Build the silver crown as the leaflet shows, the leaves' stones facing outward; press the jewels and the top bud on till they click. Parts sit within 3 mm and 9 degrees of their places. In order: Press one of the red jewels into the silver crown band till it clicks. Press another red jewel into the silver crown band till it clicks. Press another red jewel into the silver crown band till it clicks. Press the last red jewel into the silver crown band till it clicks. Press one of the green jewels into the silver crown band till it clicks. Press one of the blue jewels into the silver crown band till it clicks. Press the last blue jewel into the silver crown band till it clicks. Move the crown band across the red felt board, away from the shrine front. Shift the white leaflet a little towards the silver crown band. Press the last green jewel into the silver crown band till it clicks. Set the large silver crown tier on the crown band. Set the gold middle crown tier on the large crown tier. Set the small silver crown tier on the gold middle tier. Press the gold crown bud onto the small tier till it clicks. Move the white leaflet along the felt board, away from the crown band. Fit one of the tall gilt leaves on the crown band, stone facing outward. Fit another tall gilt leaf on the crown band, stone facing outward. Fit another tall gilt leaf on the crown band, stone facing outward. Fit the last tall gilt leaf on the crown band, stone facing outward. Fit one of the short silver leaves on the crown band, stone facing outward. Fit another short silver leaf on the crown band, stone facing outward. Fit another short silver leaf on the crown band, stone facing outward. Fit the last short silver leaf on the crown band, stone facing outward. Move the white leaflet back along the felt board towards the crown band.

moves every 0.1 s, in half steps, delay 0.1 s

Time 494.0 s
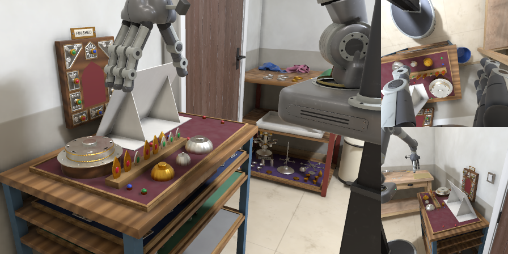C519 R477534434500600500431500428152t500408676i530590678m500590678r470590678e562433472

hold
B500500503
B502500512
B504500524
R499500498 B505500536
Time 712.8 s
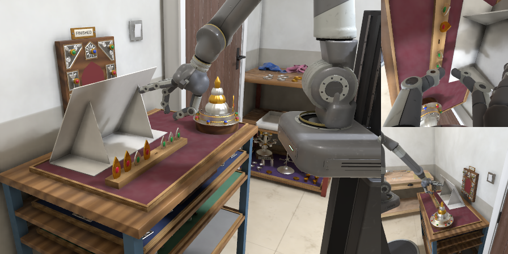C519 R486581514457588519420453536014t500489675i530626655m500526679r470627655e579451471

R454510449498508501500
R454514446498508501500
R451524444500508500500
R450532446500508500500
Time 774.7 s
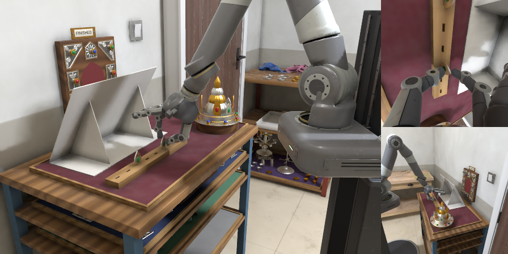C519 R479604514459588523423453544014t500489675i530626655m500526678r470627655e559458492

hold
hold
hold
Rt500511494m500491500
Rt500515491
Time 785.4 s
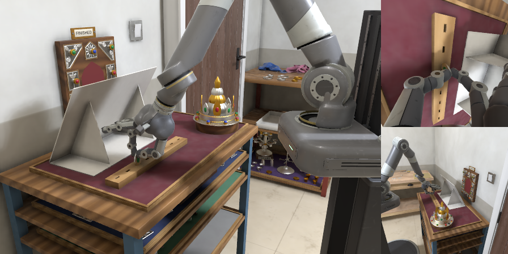C519 R461604483459588522422453542000t500503667i530626655m500521680r470627655e544463486

Rt500506500
hold
hold
hold
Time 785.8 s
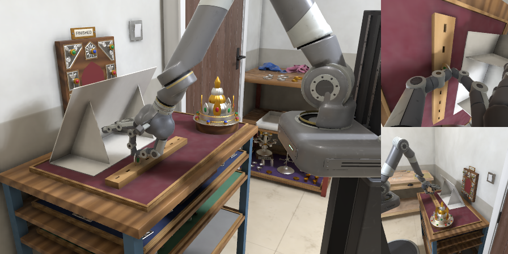C519 R461604482459588522422453542000t500505668i530626655m500523680r470627655e544463486

R500478500
R502456504500502500500
R510438522500518500500
R520434542500538500500
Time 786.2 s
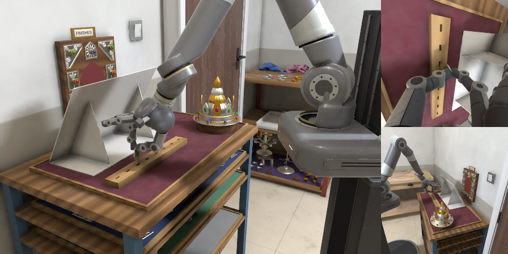C519 R461600483459588523423453543000t500505669i530626655m500523680r470627655e548461485

R527448560500556500500
R533466575500568500500e515496499
R534476581502572499500e502502508
R535478583502572499500
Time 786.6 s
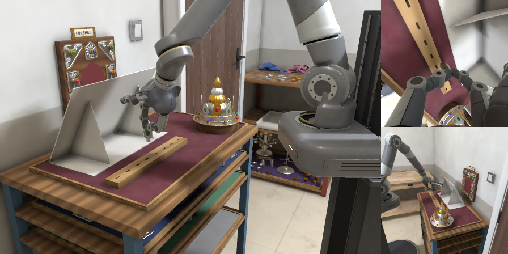C519 R468587498473588538451453573000t500505669i530626655m500523680r470627655e556457482

R535478583502574499500
R535478583502574499500
R535478583502572499500
R535476583501572497500
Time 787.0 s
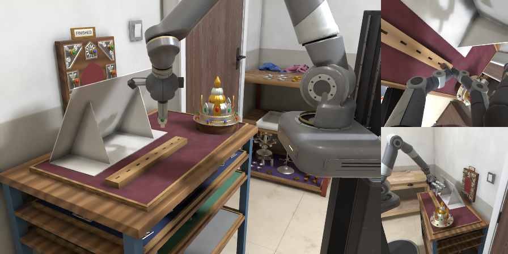C519 R476582516498588547498453588000t500505669i530626655m500523680r470627655e555458485

R534476586501574497500
R533478588502574499500e477520540
R535480587502572499500e477522544
R537478587501572497500e476524542
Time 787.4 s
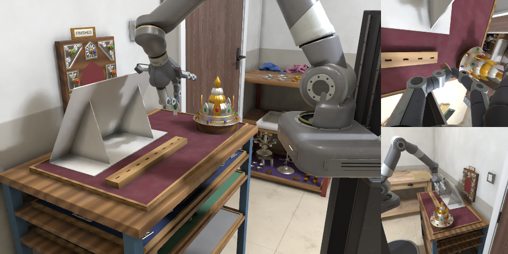C519 R484578533521588542540453579000t500505669i530626655m500523680r470627655e550461491

R536476585501572497500e476528542
R536478585502570499500e479530545
R537478587502570499500e481532549
R540478588501572497500e481538553
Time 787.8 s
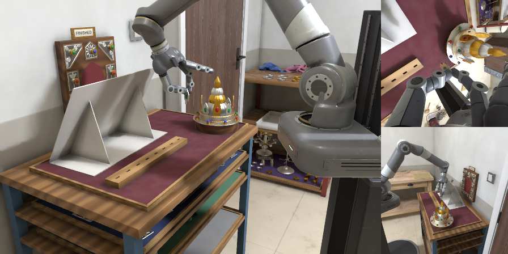C519 R493572554542588522579453539000t500505669i530626655m500523680r470627655e546467501

R538478588499572498500e484542559
R538478588500570500500e487546561
R540478588502570499500e490550562
R540478585499572498500e492558566
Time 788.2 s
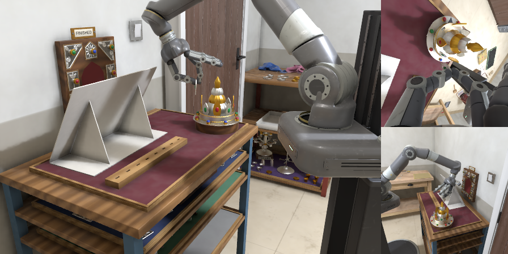C519 R502567573548588495587452491000t500505669i530626655m500523680r470627655e542476514

R540478585499572498500e496564571
R541486587500570500500e502572574
R541516580500564500500e509580575
R535550568500556500500
